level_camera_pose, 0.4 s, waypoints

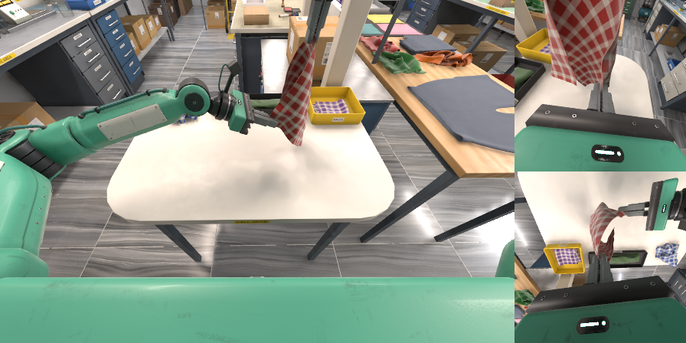R 119 142 481, -4 99 14, -98 -1 -18, 2. L 42 326 425, 89 44 14, 14 3 -99, 2. Base. Head 0 52. Camera 488, 0 79 61, 100 0 0
R530536370496599514402499482002 L510582356589544514514503401002 B500500500 E500500

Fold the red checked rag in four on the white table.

R529538372493599515401491512000 L501579359582556513514504401000
